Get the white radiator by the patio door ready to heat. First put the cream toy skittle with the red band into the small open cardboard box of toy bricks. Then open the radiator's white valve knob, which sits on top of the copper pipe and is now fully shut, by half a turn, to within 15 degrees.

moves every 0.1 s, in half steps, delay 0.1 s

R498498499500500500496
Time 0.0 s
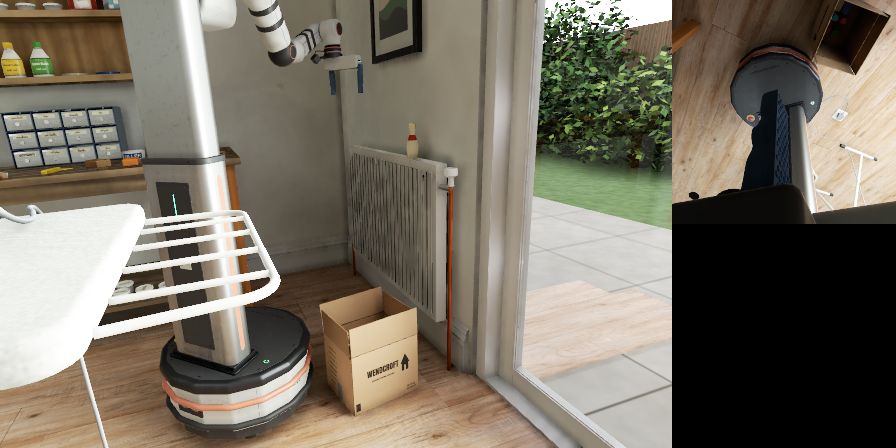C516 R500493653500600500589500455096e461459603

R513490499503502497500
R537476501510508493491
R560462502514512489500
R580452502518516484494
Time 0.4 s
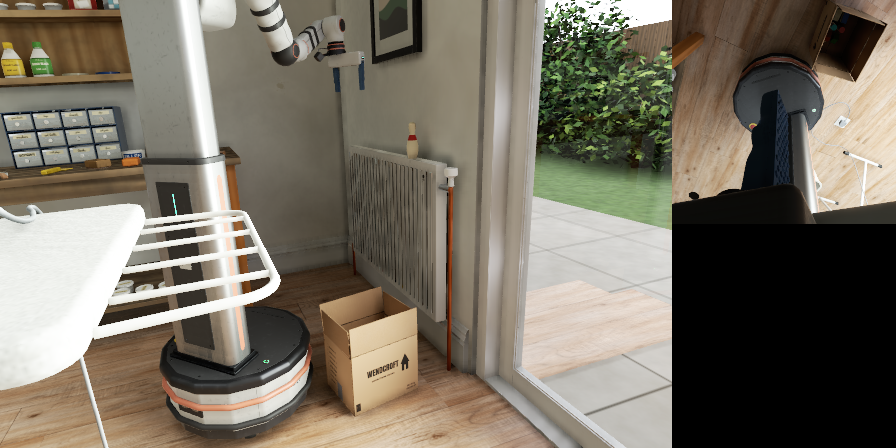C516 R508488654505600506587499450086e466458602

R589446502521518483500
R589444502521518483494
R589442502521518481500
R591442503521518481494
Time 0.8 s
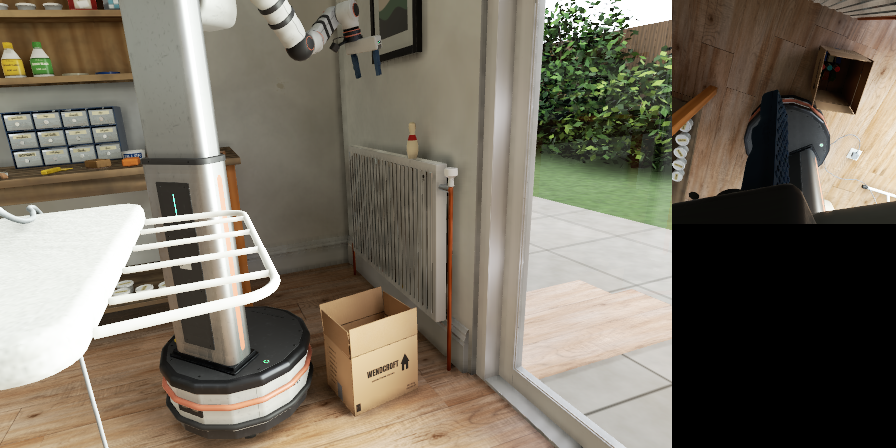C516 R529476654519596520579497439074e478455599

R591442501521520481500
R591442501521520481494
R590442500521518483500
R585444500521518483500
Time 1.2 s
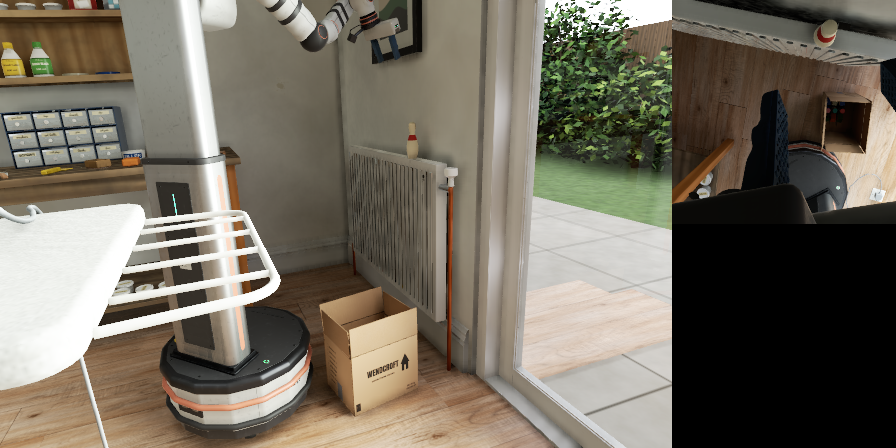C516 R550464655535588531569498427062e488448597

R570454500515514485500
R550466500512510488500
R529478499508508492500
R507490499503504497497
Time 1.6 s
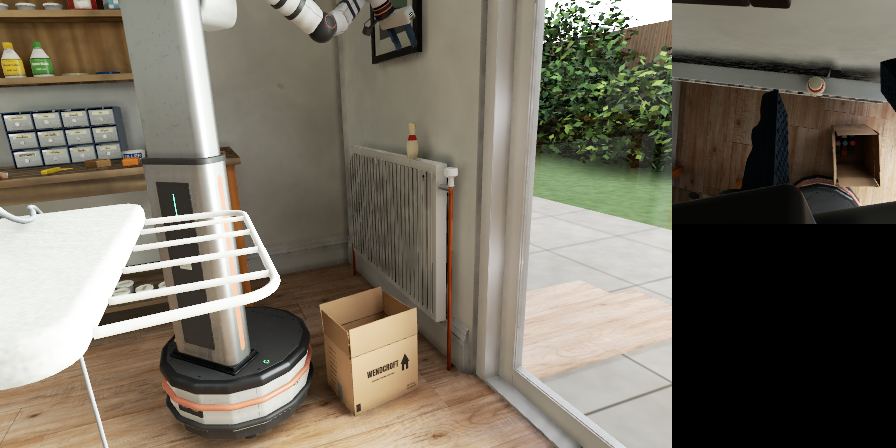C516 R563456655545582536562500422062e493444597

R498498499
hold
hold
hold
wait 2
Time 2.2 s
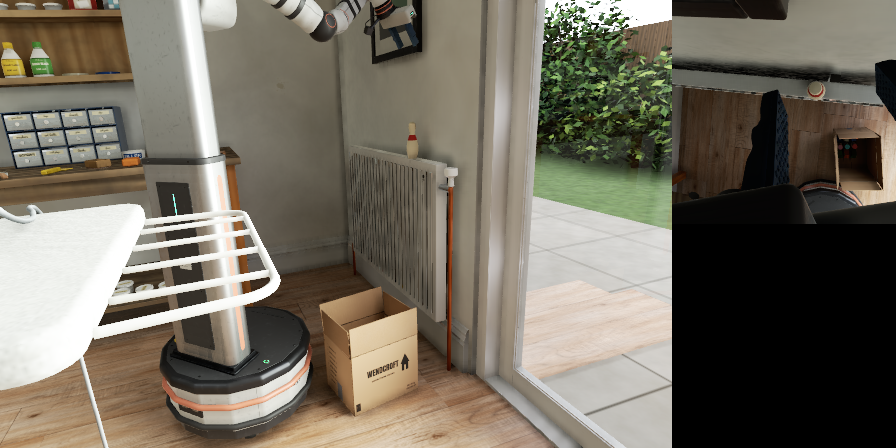C516 R563456655545582536562500421059e493444597

R494498499
R492496499
hold
hold
hold
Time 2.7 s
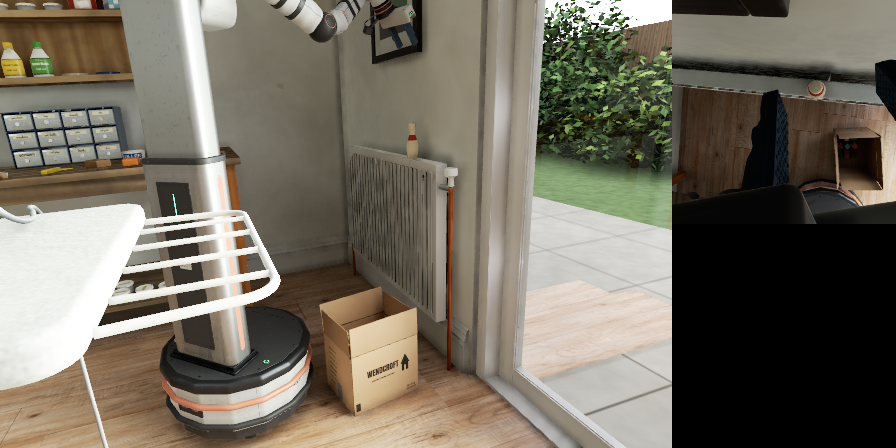C516 R562456655545582536562500421059e493444597

R496500498
R496508498e501508498
R498516499e500518500
R498524499e502528501
R498532499e500536500
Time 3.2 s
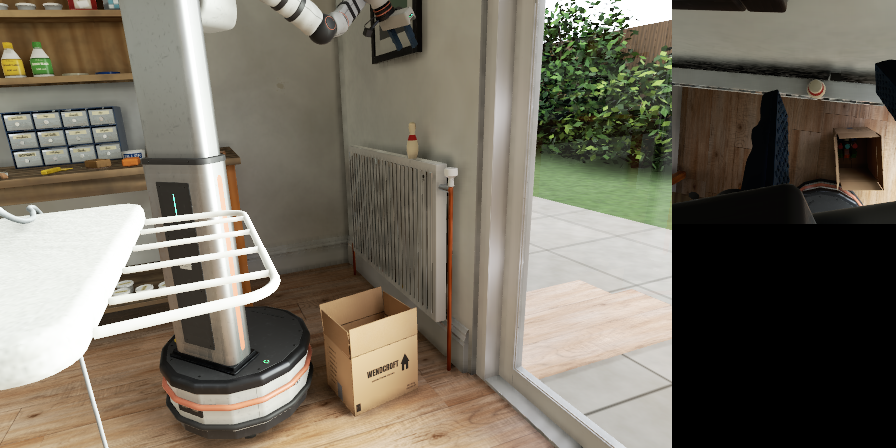C516 R562459655545582536562500421059e493448597

R496540498e501542498
R496548498e499546497
R496552498e499548497
R496548498e499546497
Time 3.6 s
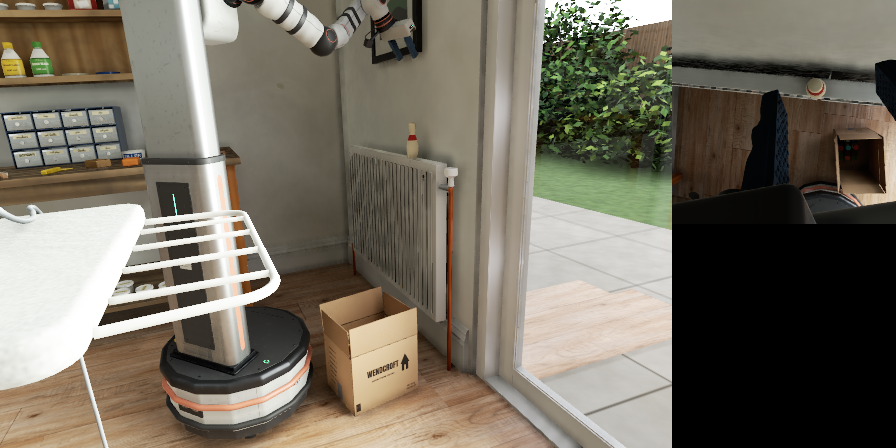C516 R562469655545582536562500421059e493458596

R496542498e500542500
R498540499e500540500
R498540499e500540500
R496536498e500540500
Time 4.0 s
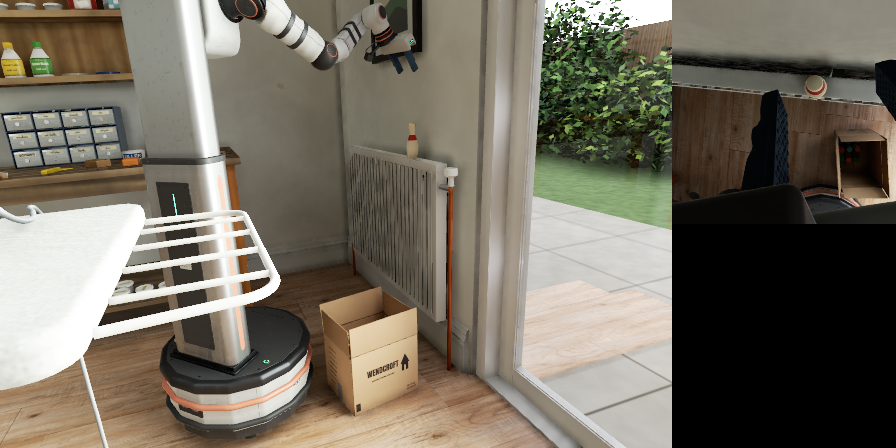C516 R562479655545582536562500421059e493468596

R496536498e500540500
R496540498e500540500
R497538501e500540500
R497538501e500540500
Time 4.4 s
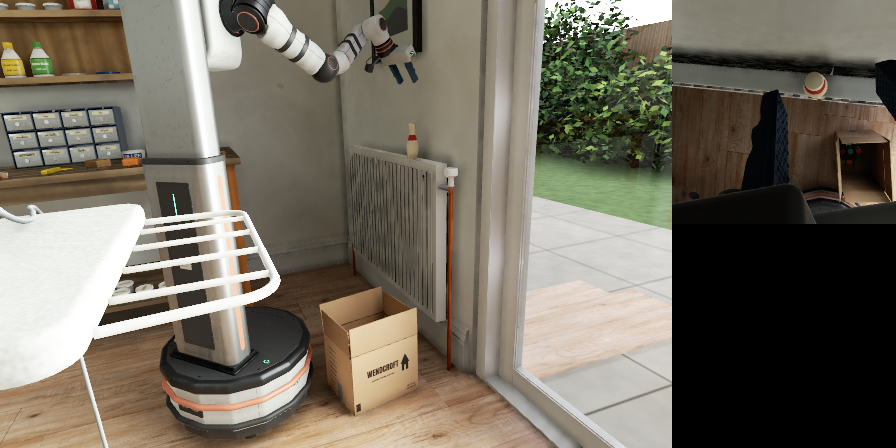C516 R562488655545582536562500421059e493477596

R496538498e500540500
R496538498e501540498
R498538499e501540498
R498538499e500540500
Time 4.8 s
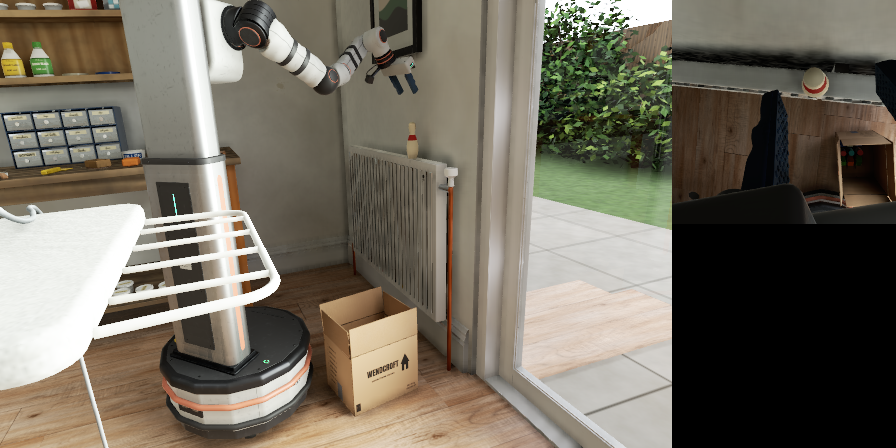C516 R562497655545582536562500421059e493486596

R496540498e501542498
R496538498e500540500
R498536499e500538500
R498536499e500538500
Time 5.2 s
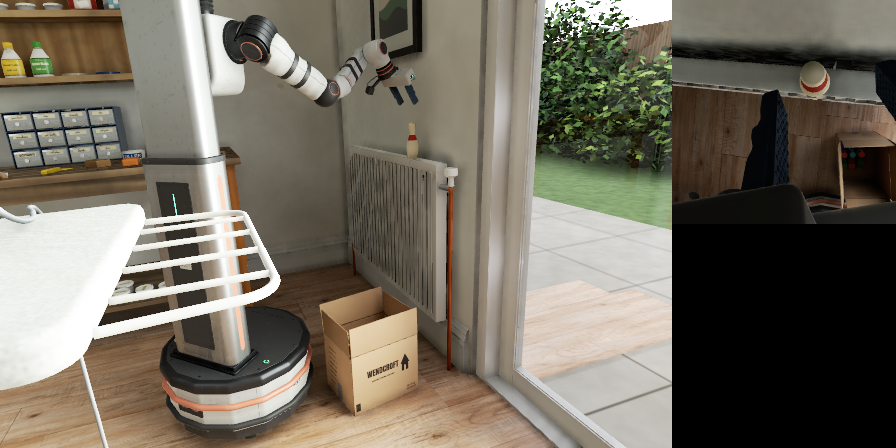C516 R562507655545582536562500421059e493495596

R498538499e501540498
R496538498e500540500
R496532498e502538501
R498524499e503532503
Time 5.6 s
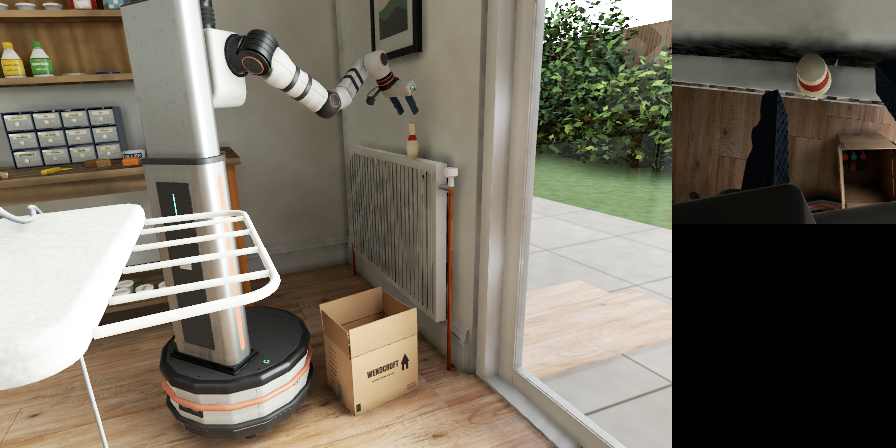C516 R562515655545582536562500421059e493504596

R498514499e501520503
hold
hold
R510520507492500508492
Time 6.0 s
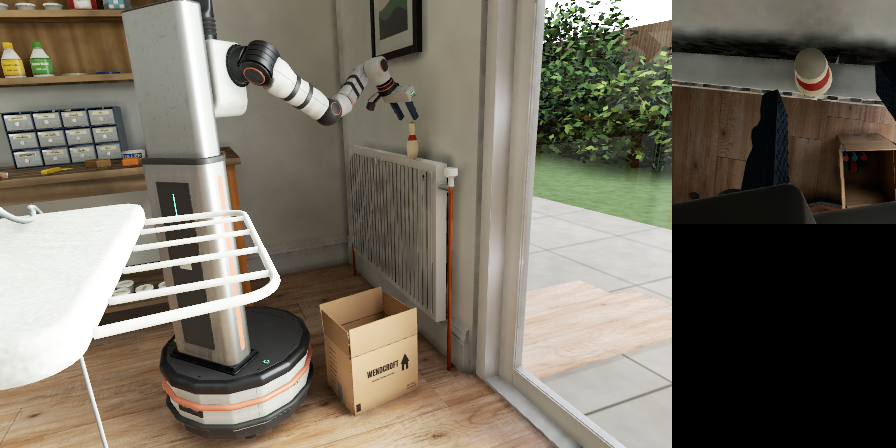C516 R562518655545582536562500421059e493506597

R522540514486500516486
R524540515486500518500
R518534508489500515482
R514526502492500509500
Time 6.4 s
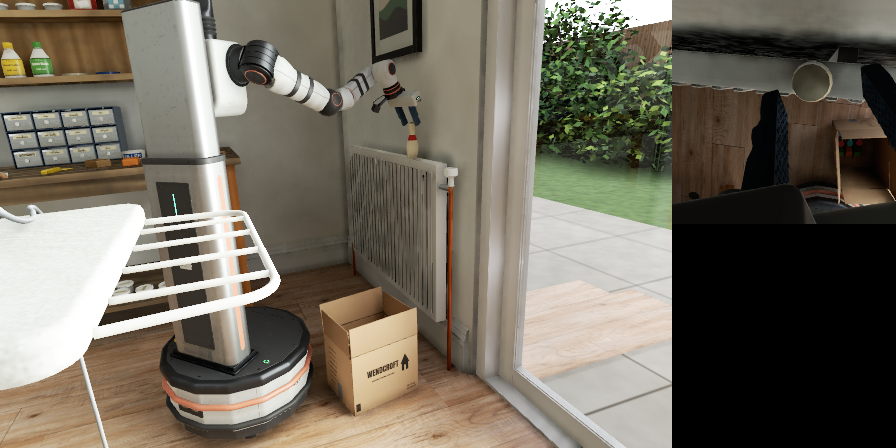C516 R567526658535589528562500422041e495494605

R512520499492500508500
R503512497
hold
hold
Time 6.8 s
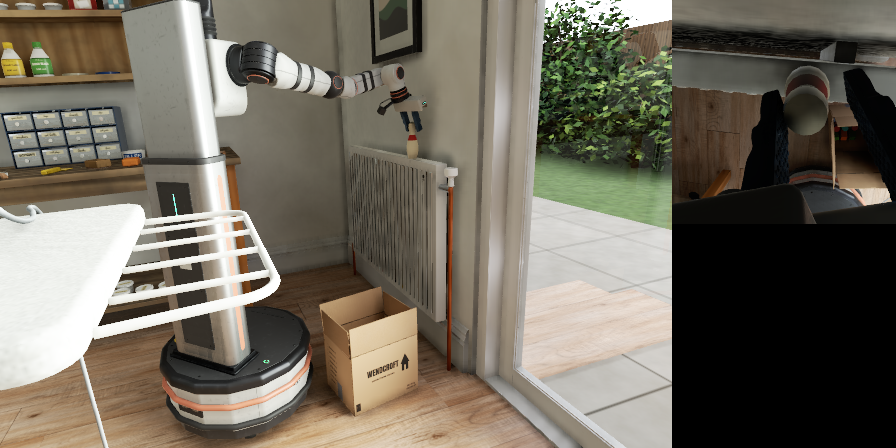C516 R569530658530592525562500422040e496486607

R498498499500500500460
hold
hold
hold
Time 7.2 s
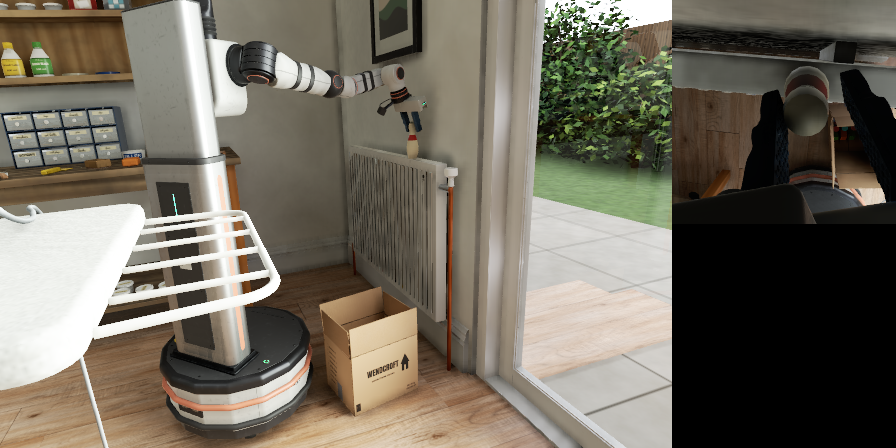C516 R570530658530592524562500422027e496485608

hold
hold
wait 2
R486472496501502498500
R477452492500506500500
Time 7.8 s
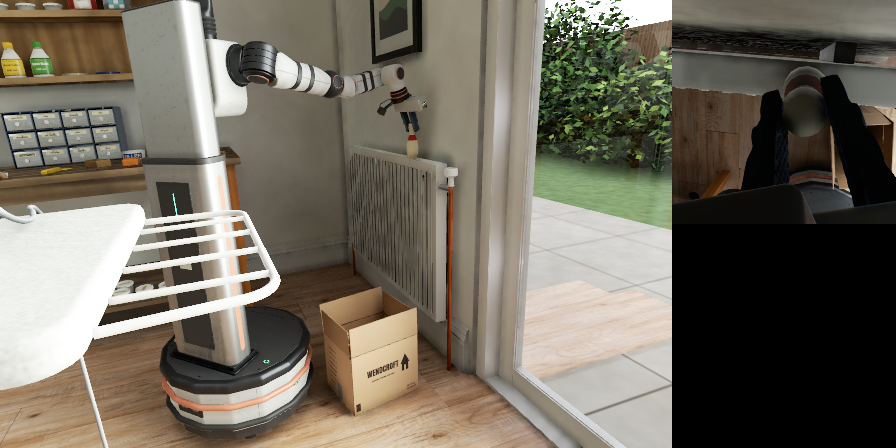C516 R569529658531592524562500422026e496487607

R460464482499520502500
R447488477499536502500
R450528469501542503500
R462560462500542504500
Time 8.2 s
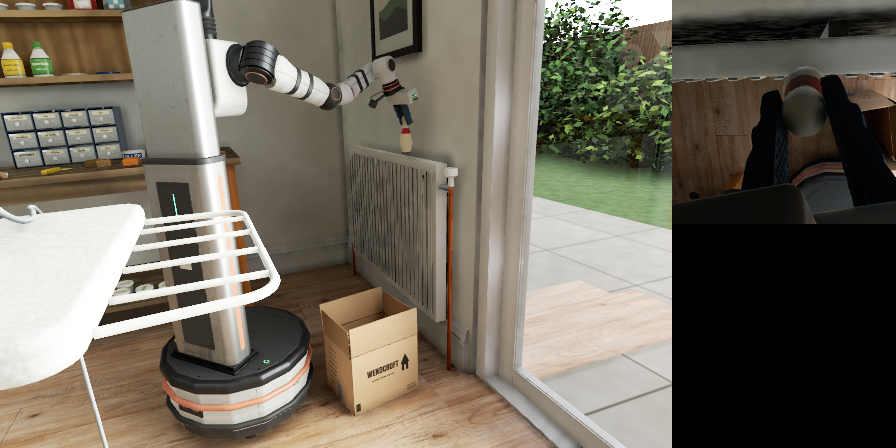C516 R561524654535592518545500411026e492500604

R475582458499538506500
R483592460500532509500
R487596459500530509500
R488596458499530506500
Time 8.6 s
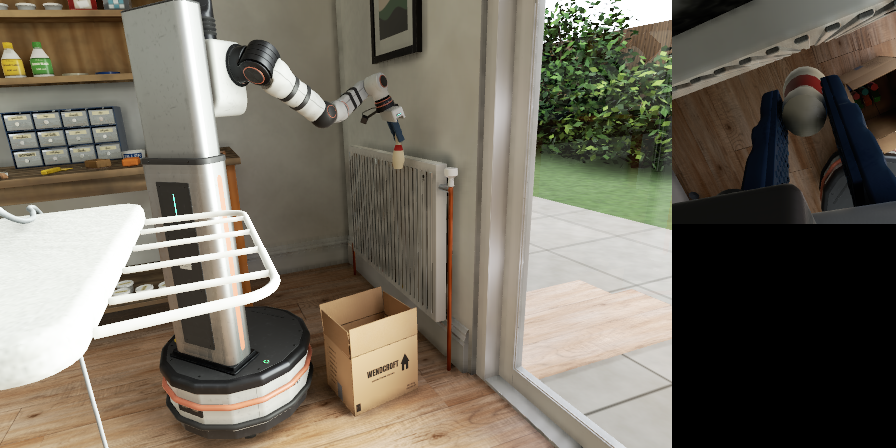C516 R556543645534594509519503402026e488511597

R486592457500530504500
R485588454500528504500
R485586450498528505500
R482586446498530504500
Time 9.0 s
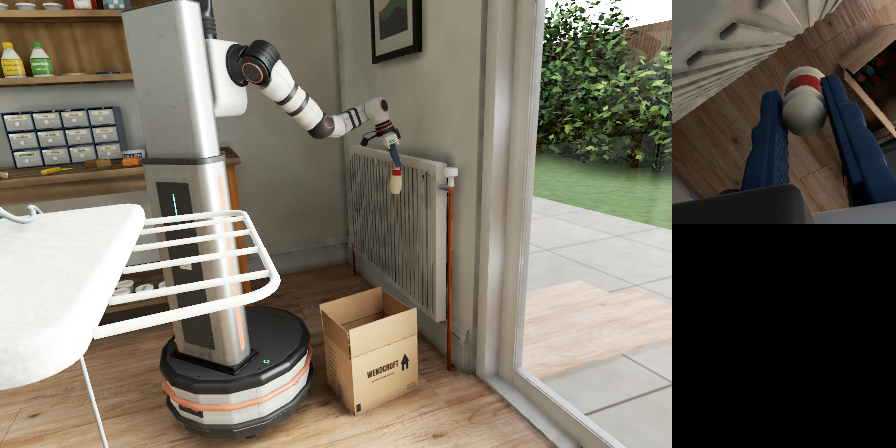C516 R554564635531595502496503400026e485518589

R479584443498530504500
R476580439498530504500
R475576437499530502500
R474574434499528502500
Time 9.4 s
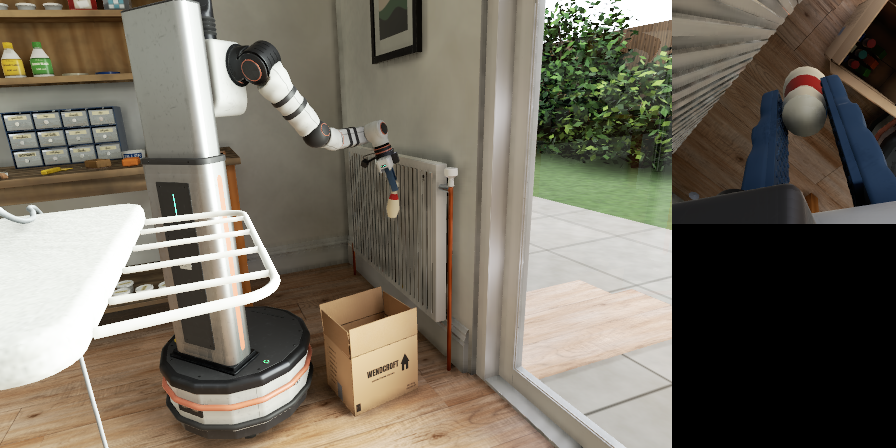C516 R549583622528596494473502404026e482524581

R473572431497528501500
R472568429497528501500
R471566426497528501500
R470564424498530499500
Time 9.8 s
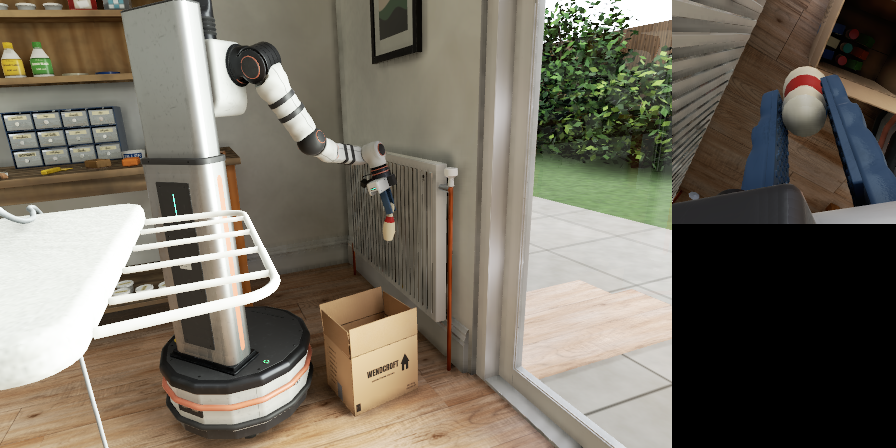C516 R544599607525596487452500412026e478528573

R468560423498530499500
R467556420498528499500
R466552418496528498500
R465548415496528498500
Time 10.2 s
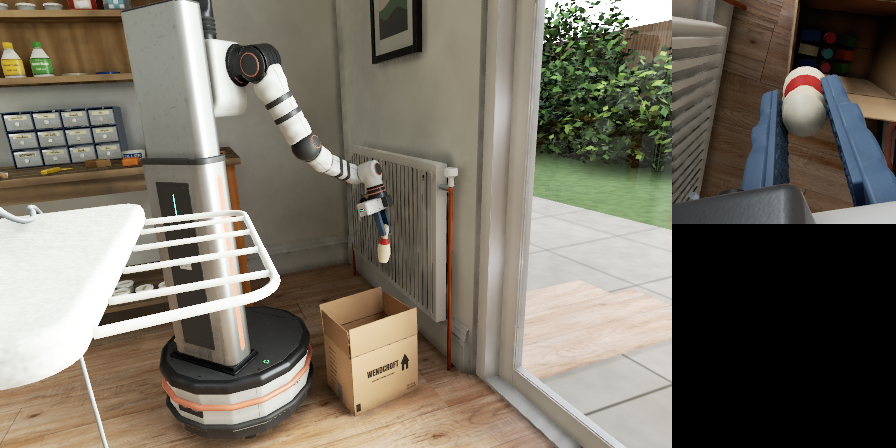C516 R537613589522595480433500425026e475530565

R464544412496528498500
R464542412497528497500
R464540417497526497500
R467536422496524498500
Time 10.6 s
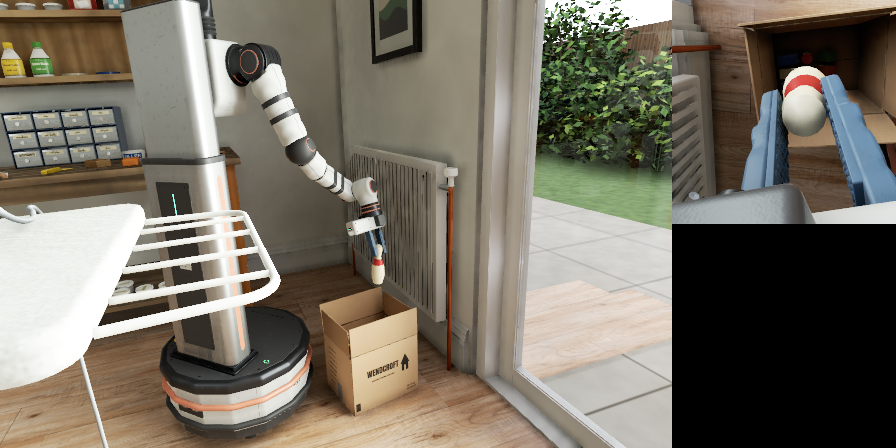C516 R529624569519594473419500442026e471531557

R475528439496518498500
R481518459496512498500
R489508480498508499500
hold
